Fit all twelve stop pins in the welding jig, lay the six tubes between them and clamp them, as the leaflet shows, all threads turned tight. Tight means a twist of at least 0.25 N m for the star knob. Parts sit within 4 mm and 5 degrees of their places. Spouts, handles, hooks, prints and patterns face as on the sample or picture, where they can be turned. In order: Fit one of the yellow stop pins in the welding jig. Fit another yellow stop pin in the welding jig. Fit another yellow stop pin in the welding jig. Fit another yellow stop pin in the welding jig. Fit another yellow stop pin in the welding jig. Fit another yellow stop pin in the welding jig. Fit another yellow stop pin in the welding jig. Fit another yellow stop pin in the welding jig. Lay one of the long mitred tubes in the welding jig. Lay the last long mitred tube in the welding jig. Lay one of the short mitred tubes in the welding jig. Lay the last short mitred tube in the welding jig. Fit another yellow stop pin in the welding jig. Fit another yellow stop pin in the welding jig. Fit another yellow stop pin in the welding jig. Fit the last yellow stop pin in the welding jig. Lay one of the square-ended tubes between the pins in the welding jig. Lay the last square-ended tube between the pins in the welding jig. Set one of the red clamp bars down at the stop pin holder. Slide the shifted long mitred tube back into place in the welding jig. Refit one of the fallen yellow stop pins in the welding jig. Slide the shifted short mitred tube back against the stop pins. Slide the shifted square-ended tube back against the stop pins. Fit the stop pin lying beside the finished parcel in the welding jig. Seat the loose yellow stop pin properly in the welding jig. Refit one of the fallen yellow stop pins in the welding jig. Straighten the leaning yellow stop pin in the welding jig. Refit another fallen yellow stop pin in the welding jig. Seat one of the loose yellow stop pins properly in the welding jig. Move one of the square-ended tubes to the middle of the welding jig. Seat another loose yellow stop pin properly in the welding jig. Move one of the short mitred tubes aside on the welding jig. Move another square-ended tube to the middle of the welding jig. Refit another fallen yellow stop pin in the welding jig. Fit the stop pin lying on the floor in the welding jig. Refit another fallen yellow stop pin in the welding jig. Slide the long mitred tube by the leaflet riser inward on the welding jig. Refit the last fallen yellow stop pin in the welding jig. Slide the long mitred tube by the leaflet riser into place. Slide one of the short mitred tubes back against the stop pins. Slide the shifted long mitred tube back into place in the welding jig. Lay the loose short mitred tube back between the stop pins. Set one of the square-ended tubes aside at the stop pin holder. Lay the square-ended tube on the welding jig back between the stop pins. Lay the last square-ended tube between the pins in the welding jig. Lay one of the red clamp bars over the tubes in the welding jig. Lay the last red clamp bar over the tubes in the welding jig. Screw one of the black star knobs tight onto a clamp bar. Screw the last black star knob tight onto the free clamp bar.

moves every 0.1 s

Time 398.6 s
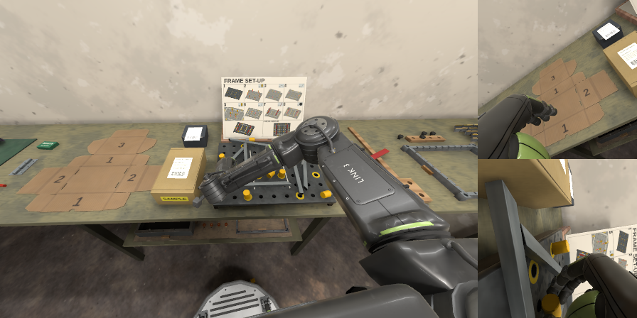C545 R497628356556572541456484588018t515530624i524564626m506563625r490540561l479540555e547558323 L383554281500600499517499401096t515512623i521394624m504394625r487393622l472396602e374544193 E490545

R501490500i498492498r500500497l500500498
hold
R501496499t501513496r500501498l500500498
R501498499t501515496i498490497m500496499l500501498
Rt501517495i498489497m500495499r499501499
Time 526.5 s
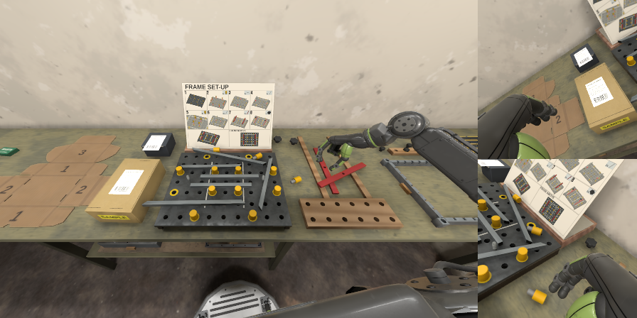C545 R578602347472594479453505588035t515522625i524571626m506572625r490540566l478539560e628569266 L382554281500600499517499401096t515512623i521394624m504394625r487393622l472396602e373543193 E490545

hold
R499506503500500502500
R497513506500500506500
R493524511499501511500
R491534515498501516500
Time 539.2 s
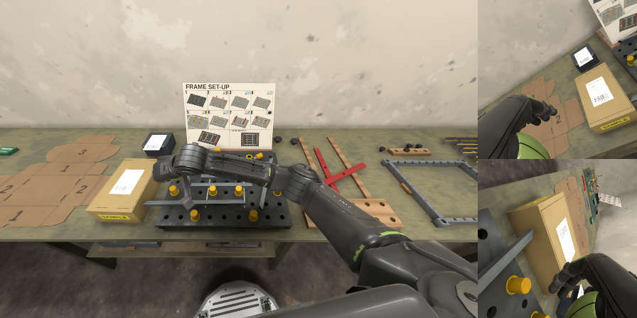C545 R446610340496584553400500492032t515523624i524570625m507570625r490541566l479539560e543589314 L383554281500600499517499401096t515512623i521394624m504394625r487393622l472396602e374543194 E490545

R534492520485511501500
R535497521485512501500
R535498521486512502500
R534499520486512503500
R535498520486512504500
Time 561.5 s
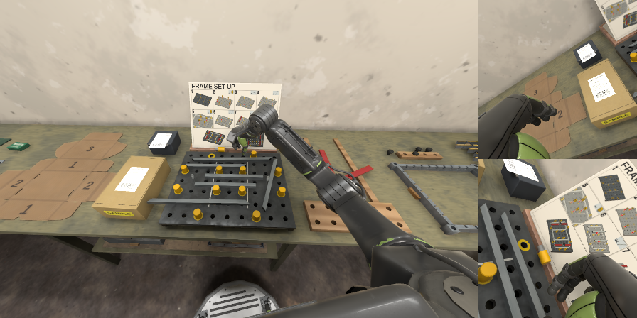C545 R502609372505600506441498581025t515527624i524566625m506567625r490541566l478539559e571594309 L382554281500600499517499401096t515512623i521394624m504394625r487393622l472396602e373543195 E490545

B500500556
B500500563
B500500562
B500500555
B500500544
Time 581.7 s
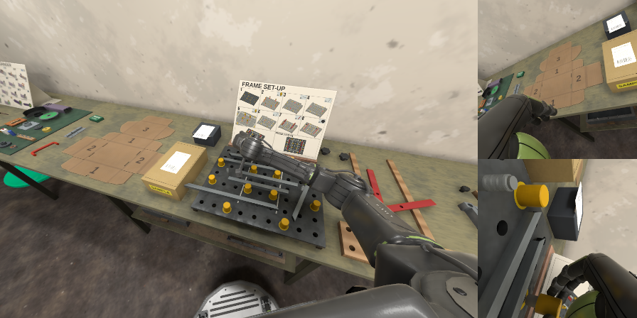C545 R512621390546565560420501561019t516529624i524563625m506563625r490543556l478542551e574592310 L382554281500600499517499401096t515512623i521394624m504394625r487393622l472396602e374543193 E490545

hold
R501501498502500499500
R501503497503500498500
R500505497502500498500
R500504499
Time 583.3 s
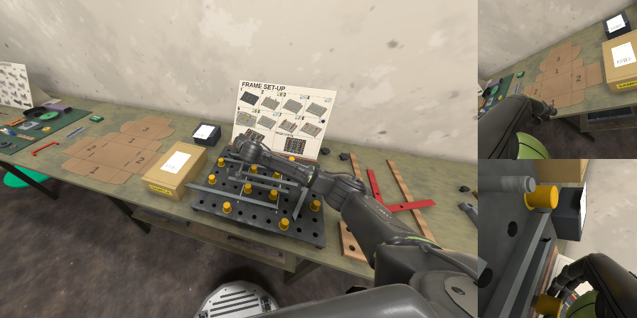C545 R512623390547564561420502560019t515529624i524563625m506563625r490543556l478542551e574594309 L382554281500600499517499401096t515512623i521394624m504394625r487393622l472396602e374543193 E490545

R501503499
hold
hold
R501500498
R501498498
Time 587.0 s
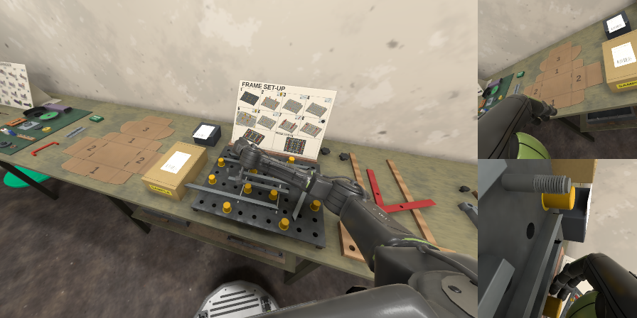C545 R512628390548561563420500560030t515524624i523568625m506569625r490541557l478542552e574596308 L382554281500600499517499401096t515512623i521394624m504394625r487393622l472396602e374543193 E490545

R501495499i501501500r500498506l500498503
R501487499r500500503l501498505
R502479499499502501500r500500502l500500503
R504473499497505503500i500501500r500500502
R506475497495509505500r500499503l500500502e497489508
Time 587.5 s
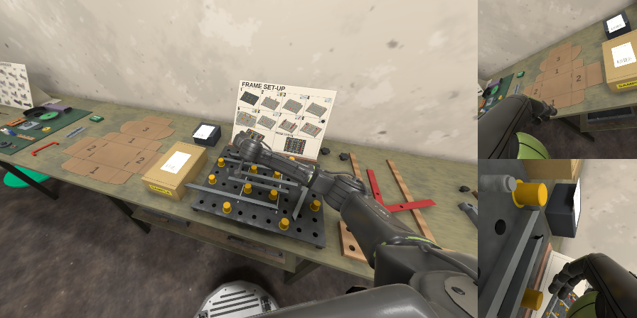C545 R512620390548563560422500563031t515524624i524569625m506570625r490540563l478540558e574594309 L382554281500600499517499401096t515512623i521394624m504394625r487393622l472396602e374543193 E490545

R509486496493512506500r500500502
R510494495492514507500r500500502
R510497495492515509500
R510497496492515509500r500500501l501499501
R511498495493515509500
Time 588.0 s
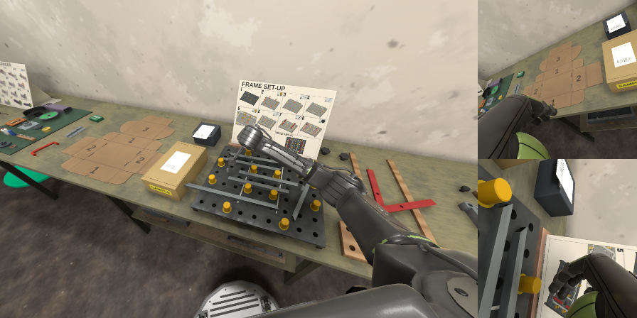C545 R517617387551579535442501582031t515524624i524570625m506570625r490540566l479539559e571592311 L382554281500600499517499401096t515512623i521394624m504394625r487393622l472396602e374543193 E490545

R511497495494515510500
R511498495494515510500
R512498495495515510500
R512499495496515510500
R512499495496515511500
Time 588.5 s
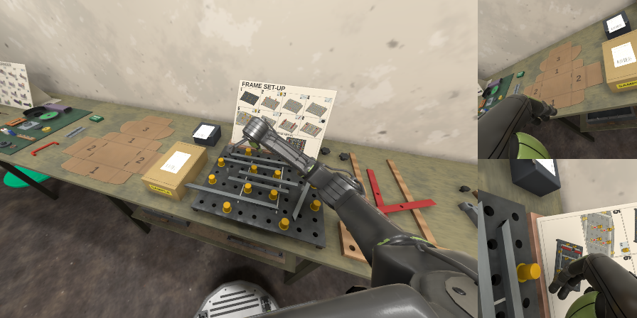C545 R523617383541590514467500594031t515524624i524570625m506570625r490540566l479539560e570593311 L382554281500600499517499401096t515512623i521394624m504394625r487393622l472396602e374543193 E490545

R512498495496515511500
R512498495497515511500
R512498494498515511500
R512499494499515511500
R512498494499514511500e507504496
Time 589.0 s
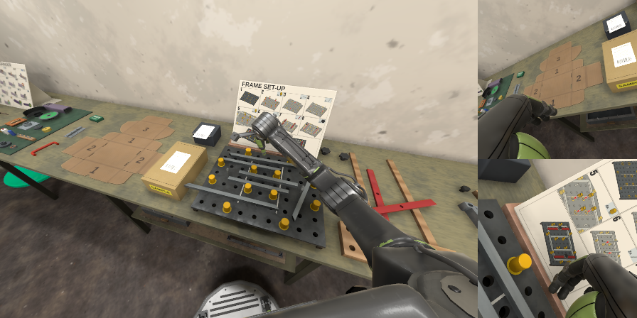C545 R528617380524597501494500600031t515524624i524570625m506570625r490540566l479539560e571596309 L382554281500600499517499401096t515512623i521394624m504394625r487393622l472396602e374543193 E490545

R513499494499515511500e508504495
R513498494500515511500
R512500493501514511500
R512503493502514511500
R510507494502512509500
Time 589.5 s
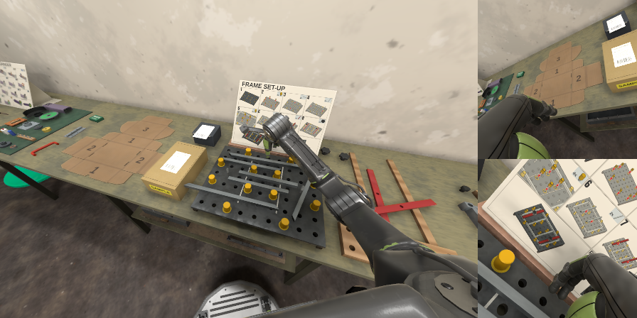C545 R533617377503600499521500598031t515524624i524570625m506570625r490540566l479539560e575600305 L382554281500600499517499401096t515512623i521394624m504394625r487393622l472396602e374543193 E490545

R506511496501507505500
R503511498500503502500
hold
hold
hold
R501504500t500502500m500499500
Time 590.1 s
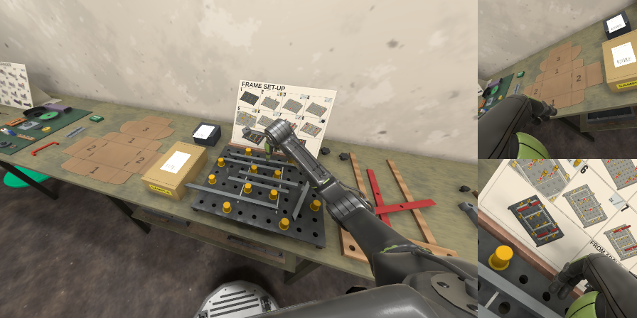C545 R534621376500600499525501597031t515524624i524570625m506570625r490540566l479539560e576602302 L382554281500600499517499401096t515512623i521394624m504394625r487393622l472396602e374543193 E490545

R501509500t500507499i500497500m500496499r500500499l500501499
R501513499t500502500i500499500m500499500r500501500
R501514499t500508499i499496500m500496499r500501499l500500499
R501513499t500501500i500499500m500499500r500500501l500500501
R501510500t500507498i500496499m500496499r500500499l500500499
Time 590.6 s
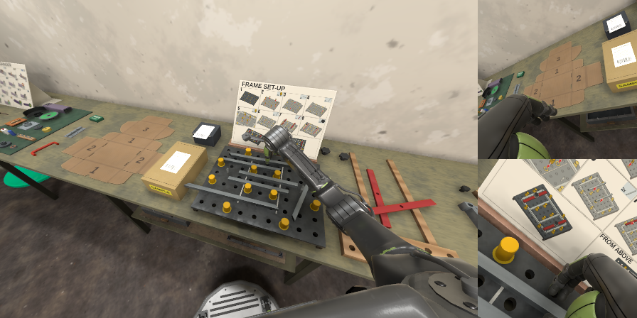C545 R533628377500600499525501597021t515531624i523567625m506566625r490541565l479539559e576605300 L382554281500600499517499401096t515512623i521394624m504394625r487393622l472396602e374543193 E490545

R502505499t500496501i501500500m500500501r500500501l500500501
Rm500501501
R501499499
Rm500501500
Rt500505500i500496500m500495500
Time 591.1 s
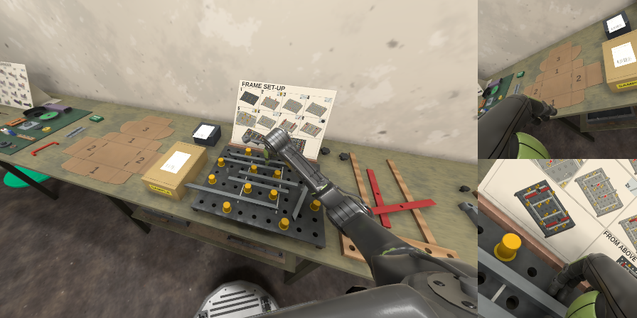C545 R533629376500600499525501597025t515527625i524566625m506567625r490541566l479539560e576605299 L382554281500600499517499401096t515512623i521394624m504394625r487393622l472396602e374543193 E490545

hold
Rt500506500i500495500m500495500
Rt500505500i500495500m500494500
Rt500504500i500496500m500494500
Rt499500500i499495500m500500499
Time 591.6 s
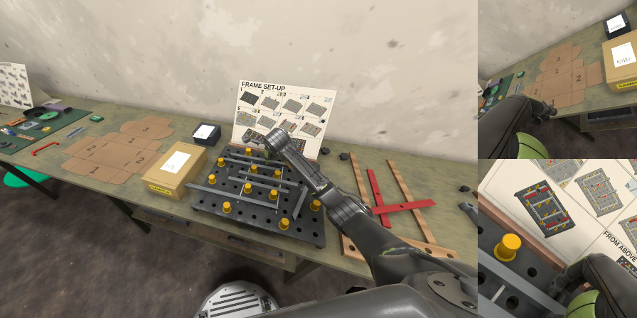C545 R533629376500600499525501597012t515533625i524560626m506560626r490541566l479539560e576605299 L382554281500600499517499401096t515512623i521394624m504394625r487393622l472396602e374543193 E490545

Rt500507498i499498499m500498498r500500499l500500499
Rt501514495i499496498m500495497r500500497l500500497
Rt502519493i499494497m500492496l501500497
R502499501500501500500r500500497
R503499502500502500500i498492497m499491496r500500497l501501497
R504498502501502500500m499491497
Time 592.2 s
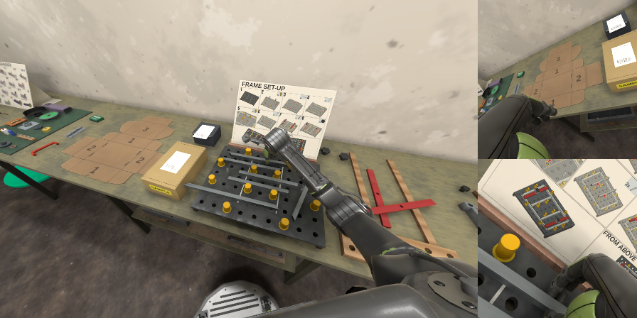C545 R534629377500600499526501596010t515535624i524560625m507560625r490540562l479539556e576605300 L382554281500600499517499401096t515512623i521394624m504394625r487393622l472396602e374543193 E490545

R504498503501502500500r500500497
R503499503500502500500i499492498r500500497l500500498
R502499502
Rr499501497l500500498
hold
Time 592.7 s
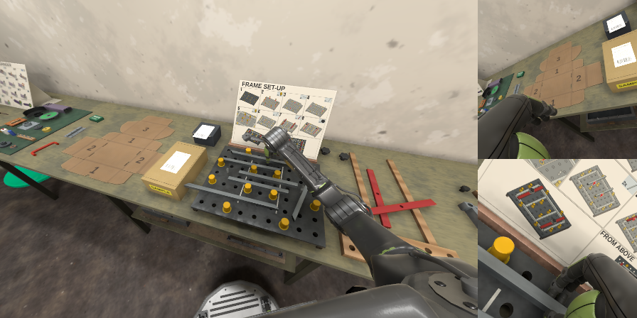C545 R535629378501600499529501596010t515535624i524560625m506560625r490541559l479540553e576605300 L382554281500600499517499401096t515512623i521394624m504394625r487393622l472396602e374543193 E490545

hold
R502500501r500501498l500501499
hold
R501499500500499501500
hold
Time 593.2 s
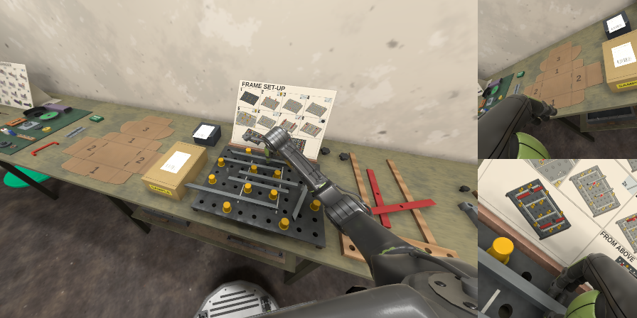C545 R535629379500600499528501596010t515534624i524559625m506559625r490542556l478541551e576605300 L382554281500600499517499401096t515512623i521394624m504394625r487393622l472396602e374543193 E490545

hold
hold
Rt501513496i499495498m499494497r500501500
Rt500504499i500498499m500498499
Rt500499500i500501500m500501500r500499500
Rt500497500i500503500m500503500r500499500
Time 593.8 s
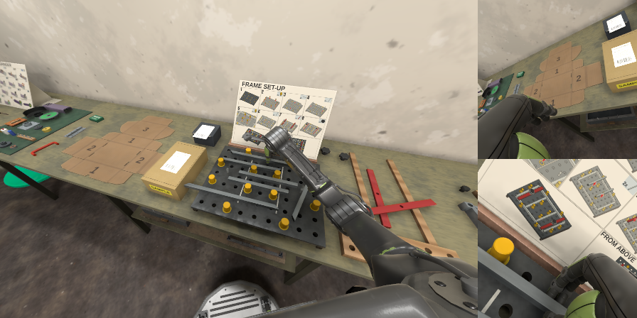C545 R535629379500600499528501596012t515533624i524560625m506560625r490542556l478541551e576605300 L382554281500600499517499401096t515512623i521394624m504394625r487393622l472396602e374543193 E490545

Rt500495500i500505500m500505500
Rt500494500i500506500m500507500r500500503l500499502
Rt500496500i500504500m500504500r500499504l500498506
Rr500499507
R501498500l500499503
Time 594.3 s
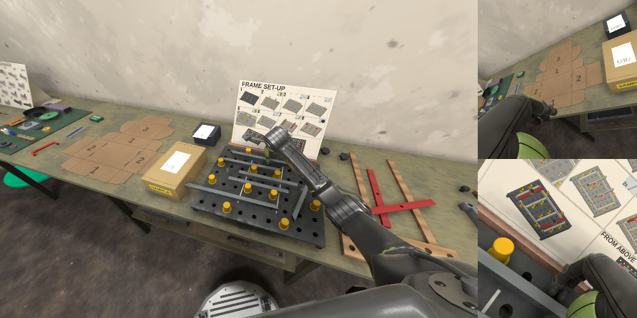C545 R535629379500600499528501596024t515527624i524566625m506566625r490540562l478539557e576605300 L382554281500600499517499401096t515512623i521394624m504394625r487393622l472396602e374543193 E490545

R501492500r500500504l501500502
R502483499l501500502
R503470497500498500500r500500502
R506463494500495500500l500500502
R511468488500490500500l500500501
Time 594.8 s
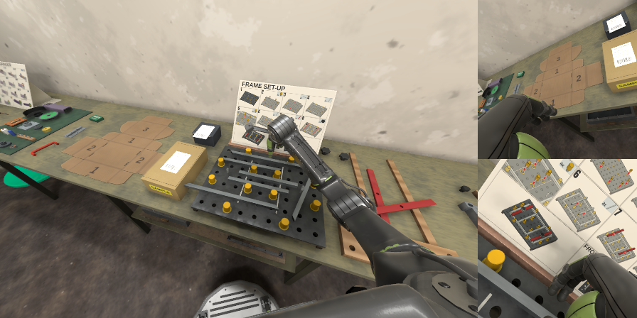C545 R536616377500600499523501597024t515527624i524566625m506566625r490540565l479539559e577601303 L382554281501600499517499401096t515512623i521394624m504394625r487393622l472396602e374543193 E490545

R517480483500485500500
R519491480500482500500e533497486
R518496480500481500500
R518499480500481500500
R517500481500481500500
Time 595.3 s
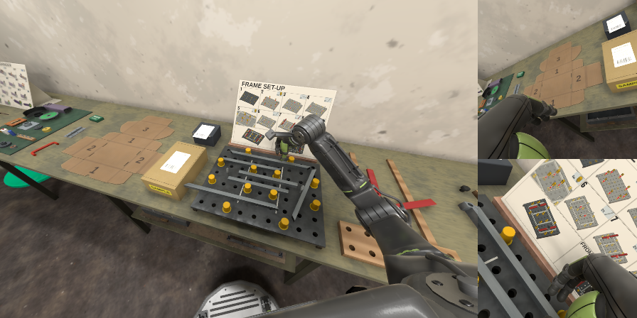C545 R545613367501600500489500599024t515527624i524566625m506566625r490540566l479539560e592600295 L382554281500600499517499401096t515512623i521394624m504394625r487393622l472396602e373543193 E490545

R518499481500481500500
R518499480499482501500
R518499480499482501500
R518500480500481500500
R518500480500481500500
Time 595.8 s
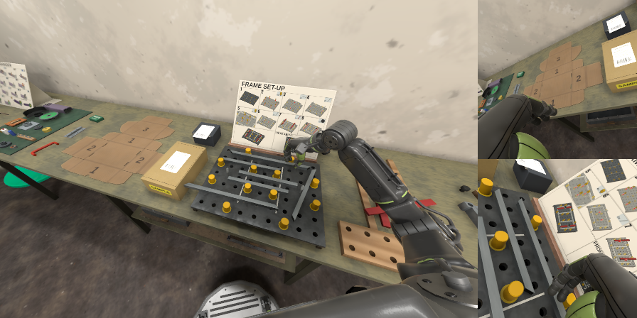C545 R554613357500600500456500590024t515527624i524566625m506566625r490540566l479539560e607596284 L382554281500600499517499401096t515512623i521394624m504394625r487393622l472396602e373543193 E490545

R517499481500482500500
R517499481500482500500
R517500481499481500500
R518500480499481500500
R518501481500482501500
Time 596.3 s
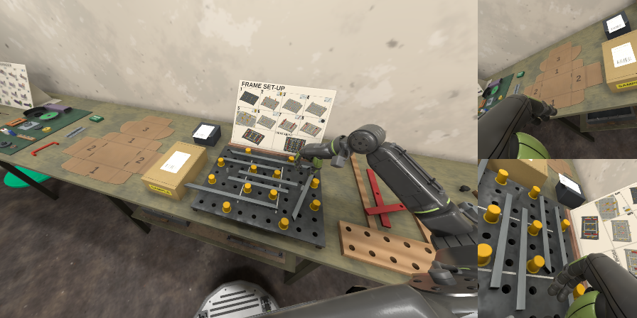C545 R563613346500600500428500570024t515527624i524566625m506566625r490540566l479539560e618590273 L382554281500600499517499401096t515512623i521394624m504394625r487393622l472396602e373543193 E490545

R516507482500483501500
R514514484500484500500
R509518490499490500500
R504518496499496500500
R501511499
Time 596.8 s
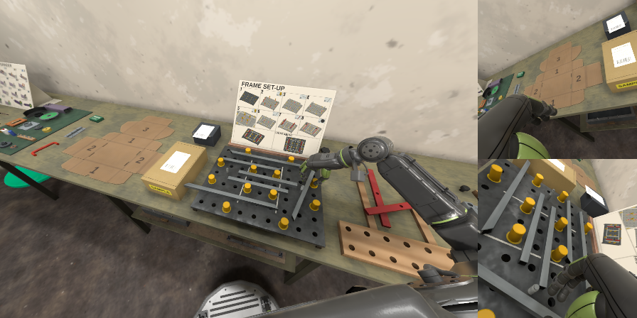C545 R568620341499600499416500555024t515527624i524566625m506566625r490540566l479539560e621589265 L382554281500600499517499401096t515512623i521394624m504394625r487393622l472396602e373543193 E490545

hold
hold
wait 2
R500500501
hold
hold
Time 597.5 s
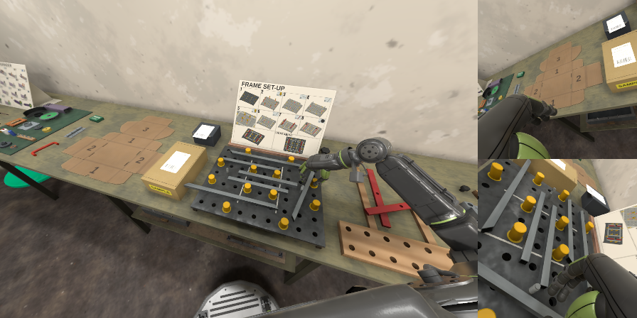C545 R568621341500600499417500555024t515527624i524566625m506566625r490540566l479539560e621589265 L382554281500600499517499401096t515512623i521394624m504394625r487393622l472396602e373543193 E490545

R500500500
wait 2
R500504500
R499509500
R500513500
R500514500
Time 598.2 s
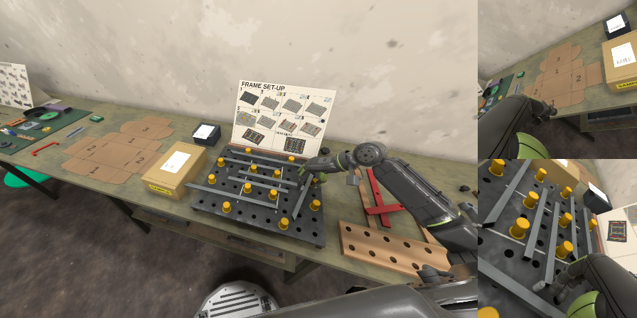C545 R567625341500600499417500555024t515527624i524566625m506566625r490540566l479539560e620591265 L382554281500600499517499401096t515512623i521394624m504394625r487393622l472396602e373543193 E490545

R500513500
R500511500
R500506500
hold
hold
Rt500505500i500496500m500495500
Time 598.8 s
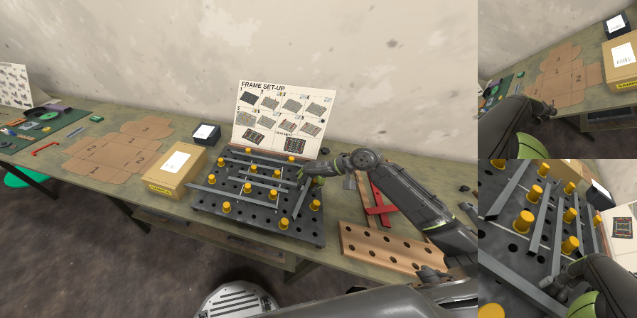C545 R567629341500600499417500555024t515527624i524566625m506566625r490540566l479539560e620592264 L382554281500600499517499401096t515512623i521394624m504394625r487393622l472396602e373543193 E490545

hold
Ri500496500m500495500
Rt500504500i500495500m500495500
Rt500504500m500495500
Rt500504500i500495500m500500499
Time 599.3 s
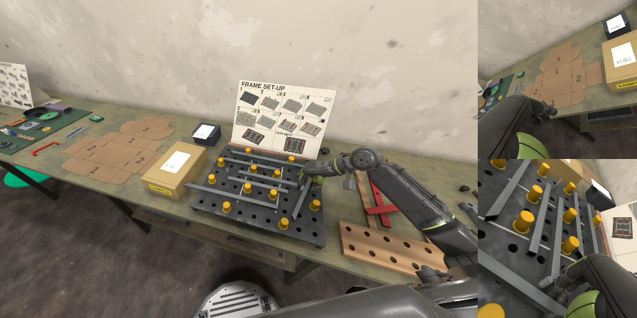C545 R567629341500600499417500555012t515532625i524560626m506559626r490540566l479539560e620592264 L382554281500600499517499401096t515512623i521394624m504394625r487393622l472396602e373543193 E490545

Rt500502500i500499500m500499500
Rt501508497i499497499m500496498r500500499l500500499
Rt501514495i499494497m500492497r500500497l500500497
Rt502518494i498492497m499491496l501500497
Rt501517494r500500497
R501499500500498500500r500500497l501501498
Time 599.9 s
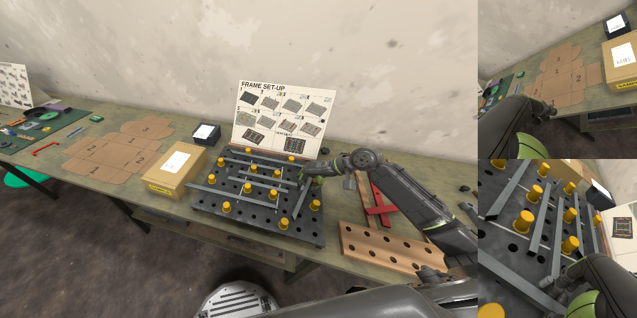C545 R567629341500600499417500555010t515534624i523559625m506559625r490540563l479539557e620592264 L382554281500600499517499401096t515512623i521394624m504394625r487393622l472396602e373543193 E490545

R502499499500496500500i499492497l501500498
R502499499501494500500r500500497l500500498
R502499499501493500500r500500497l500500498
R503499499500492500500
R503499499500491500500r499501498l500501498
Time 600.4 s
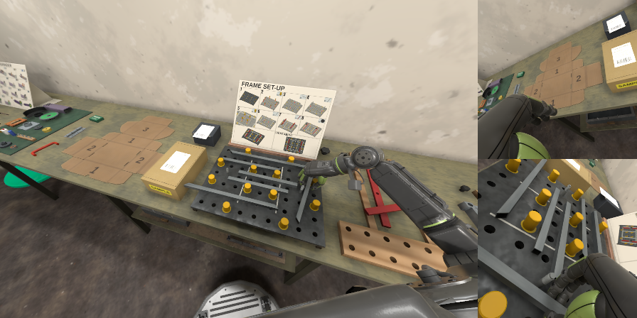C545 R568629341500600500411500545010t515534624i524559625m506559625r491540559l479540554e620592265 L382554281500600499517499401096t515512623i521394624m504394625r487393622l472396602e373543193 E490545

R503499499500491500500
R502499500500491500500
R502500500500492500500m500491496r500501499l500501499
R501500499500494500500
hold
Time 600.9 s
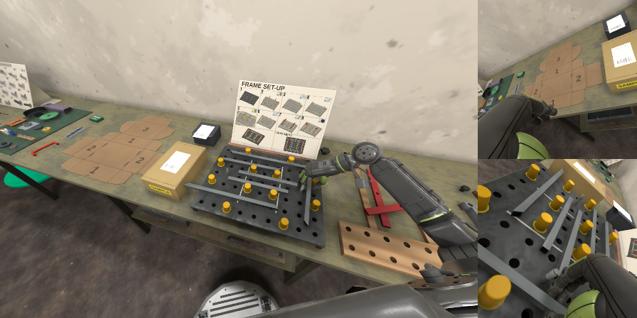C545 R569629340500600500405499532010t515534624i524559625m506559625r490541557l478541552e619592267 L382554281500600499517499401096t515512623i521394624m504394625r487393622l472396602e373543193 E490545

Rr500501499l500501499
R501499500
hold
hold
hold
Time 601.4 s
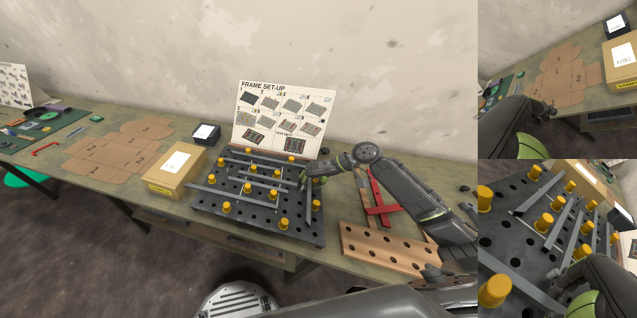C545 R569629340500600500405500531010t515534624i524559625m506559625r490542556l478542551e619592267 L382554281500600499517499401096t515512623i521394624m504394625r487393622l472396602e373543193 E490545

R500500500500499500500
R501500500500498500500
R501500500500497500500
hold
R500500500500499500500
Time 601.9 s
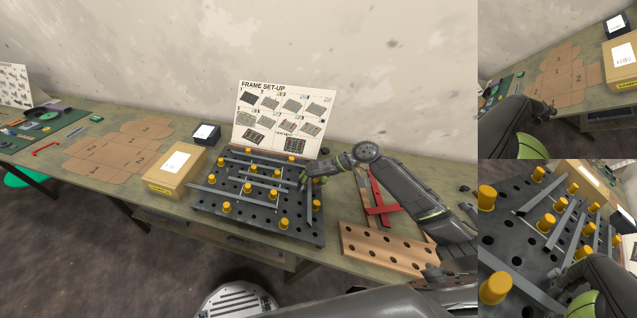C545 R570629340500600500404500528010t515534624i524559625m506559625r490542556l478542551e619592268 L382554281500600499517499401096t515512623i521394624m504394625r487393622l472396602e373543193 E490545

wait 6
Rt500508498i499496499m500496499
Rt501500500i500499500m500499500
Rt500498500i500502500m500502500
Rt500496500i500504500m500504500
Rt500496500i500505500m500505500
Rm500504500
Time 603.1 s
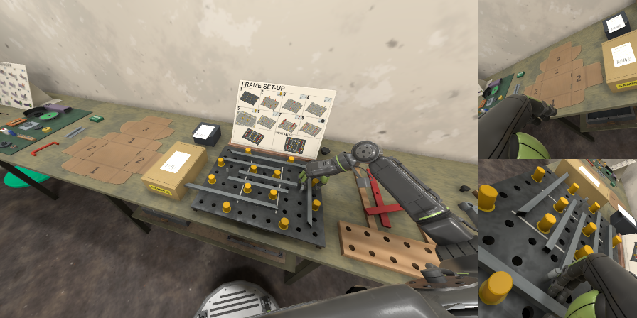C545 R569629340500600500404500528019t515529624i524564625m506563625r490542556l478542551e618592268 L382554281500600499517499401096t515512623i521394624m504394625r487393622l472396602e373543193 E490545

Rt500498500m500503500r500498503l500500502
Ri500501500l500500503
R500495500
R500488500r500500502l501498503
R499476500r500500502l500499502
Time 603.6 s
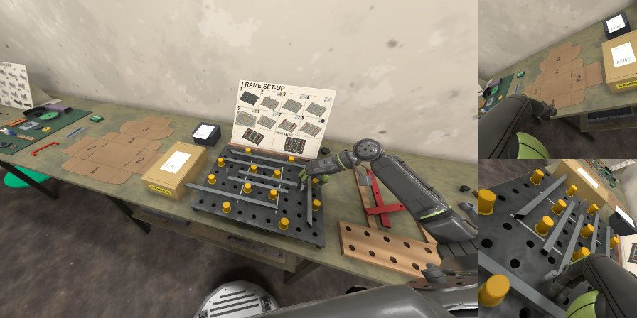C545 R569626340500600500404500528022t515528624i524565625m506566625r490540560l478541555e619591268 L382554281500600499517499401096t515512623i521394624m504394625r487393622l472396602e373543193 E490545

R496463499500502500500i500501500r500501504l501497504
R488461498500507500500r500500504
R477472497500513500500l501499503
R469484496499518500500r500500502
R467493496499519499500r500500502l500500501
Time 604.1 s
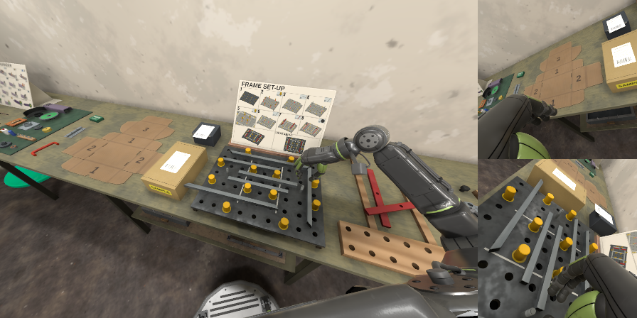C545 R559612339500600499412501547023t515528624i524566625m506566625r490540564l479539559e620587271 L382554281500600499517499401096t515512623i521394624m504394625r487393622l472396602e373543194 E490545

R467498497500519499500l500500501
R467499497500520500500
R466499496499520500500
R467500496499519500500
R467500496499519500500
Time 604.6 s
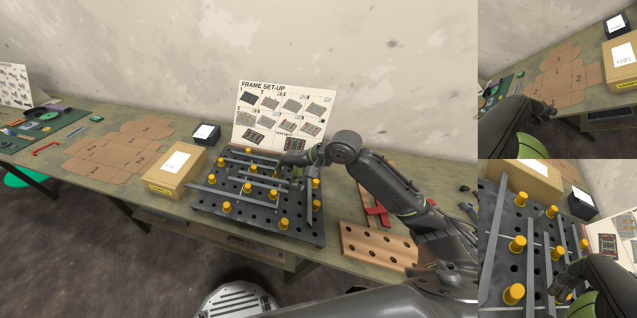C545 R541612337502600498433503575023t515528624i524566625m506566625r490540566l479539559e613593278 L382554281500600499517499401096t515512623i521394624m504394625r487393622l472396602e373543193 E490545

R468500496499520500500e469520522
R467499497500520499500
R467499497500519499500
R468499496499519500500
R468499496499519500500
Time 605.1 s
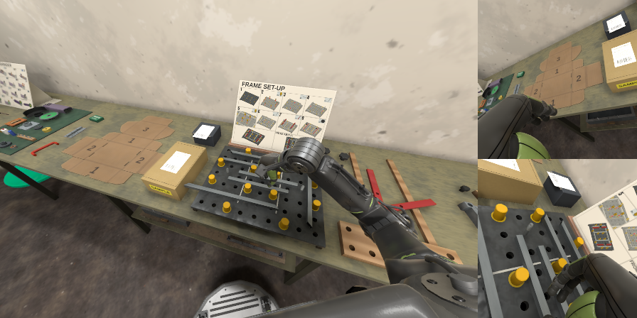C545 R524612335501600496464504593023t515528624i524566625m506566625r490540566l479539559e595603291 L382554281500600499517499401096t515512623i521394624m504394625r487393622l472396602e374543193 E490545

R468499496499519500500e458506524
R468499496499519500500e462496526
R468499496499519500500e464490526
R468499496499519500500e472473532
R467500496499519500500e479453539
